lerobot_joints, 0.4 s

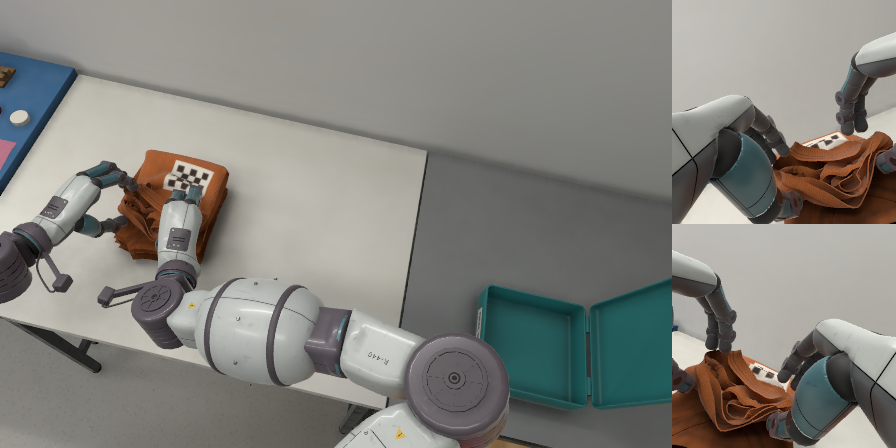R joints -35 135 61 133 12 -71 118, 739 -59 117, 56 21 -80, 83 -5 56, 42, tips 21 27 154, 30 89 155, 6 90 155. L joints 112 54 -81 130 13 -61 89, 752 62 119, 52 -31 -80, -82 7 -56, 50, tips 21 -23 153, 30 -94 154, 5 -94 154. Torso joints 275. Base. Camera 311 -360 986, 48 1 -88, 15 -99 7
{"right_j1.pos": -35.0, "right_j2.pos": 134.6, "right_j3.pos": 60.9, "right_j4.pos": 132.8, "right_j5.pos": 11.8, "right_j6.pos": -71.0, "right_j7.pos": 118.1, "right_grip.pos": 36, "right_thumb_x.pos": 21.0, "right_thumb_y.pos": 26.7, "right_thumb_z.pos": 153.6, "right_index_x.pos": 30.0, "right_index_y.pos": 89.5, "right_index_z.pos": 154.7, "right_middle_x.pos": 5.6, "right_middle_y.pos": 89.6, "right_middle_z.pos": 155.1, "left_j1.pos": 111.7, "left_j2.pos": 53.8, "left_j3.pos": -81.3, "left_j4.pos": 130.3, "left_j5.pos": 13.3, "left_j6.pos": -60.9, "left_j7.pos": 89.1, "left_grip.pos": 42, "left_thumb_x.pos": 21.2, "left_thumb_y.pos": -23.2, "left_thumb_z.pos": 153.2, "left_index_x.pos": 29.8, "left_index_y.pos": -93.6, "left_index_z.pos": 154.4, "left_middle_x.pos": 5.3, "left_middle_y.pos": -93.7, "left_middle_z.pos": 154.4, "t1.pos": 275.0, "forward.pos": 0.0, "left.pos": 0.0, "turn_left.pos": 0.0}

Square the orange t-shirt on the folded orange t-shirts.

{"right_j1.pos": -34.4, "right_j2.pos": 134.4, "right_j3.pos": 61.0, "right_j4.pos": 133.4, "right_j5.pos": 12.9, "right_j6.pos": -71.0, "right_j7.pos": 117.8, "right_grip.pos": 43, "right_thumb_x.pos": 20.9, "right_thumb_y.pos": 21.1, "right_thumb_z.pos": 153.6, "right_index_x.pos": 30.0, "right_index_y.pos": 95.0, "right_index_z.pos": 154.7, "right_middle_x.pos": 5.5, "right_middle_y.pos": 95.2, "right_middle_z.pos": 155.1, "left_j1.pos": 112.1, "left_j2.pos": 54.0, "left_j3.pos": -81.0, "left_j4.pos": 131.0, "left_j5.pos": 14.6, "left_j6.pos": -61.6, "left_j7.pos": 88.7, "left_grip.pos": 51, "left_thumb_x.pos": 21.2, "left_thumb_y.pos": -16.2, "left_thumb_z.pos": 153.2, "left_index_x.pos": 29.8, "left_index_y.pos": -100.5, "left_index_z.pos": 154.4, "left_middle_x.pos": 5.5, "left_middle_y.pos": -99.7, "left_middle_z.pos": 154.4, "t1.pos": 274.9, "forward.pos": 0.2, "left.pos": -0.1, "turn_left.pos": 0.0}
